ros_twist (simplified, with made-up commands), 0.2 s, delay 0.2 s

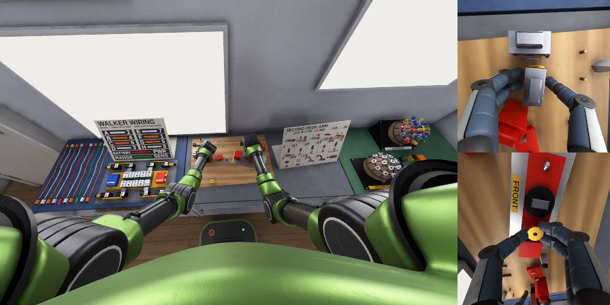R 580 -160 812, -5 0 -100, -100 5 5, 13, tips 0 -15 144, 12 15 145, -12 15 146. L 625 137 764, 6 34 -94, 98 -17 0, 34, tips 0 26 145, 12 -25 147, -12 -25 147. Base. Camera 100 -6 1703, 49 -4 -87, -8 -100 0

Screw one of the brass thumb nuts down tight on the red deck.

right_twist: {linear: {x: 0.000, y: -0.001, z: -0.020}, angular: {x: 0.00, y: 0.00, z: 0.00}}
right_gripper: {position: 0.000}
right_thumb: {thumb_x: 0.000, thumb_y: 0.000, thumb_z: 0.000}
right_index: {index_x: 0.000, index_y: 0.000, index_z: 0.000}
right_middle: {middle_x: 0.000, middle_y: 0.000, middle_z: 0.000}
left_twist: {linear: {x: 0.001, y: 0.000, z: 0.005}, angular: {x: 0.00, y: 0.01, z: -0.04}}
left_gripper: {position: 0.025}
left_thumb: {thumb_x: 0.000, thumb_y: -0.027, thumb_z: -0.003}
left_index: {index_x: 0.000, index_y: 0.027, index_z: 0.000}
left_middle: {middle_x: 0.000, middle_y: 0.027, middle_z: -0.003}
cmd_vel: {linear: {x: 0.000, y: 0.000}, angular: {z: 0.00}}
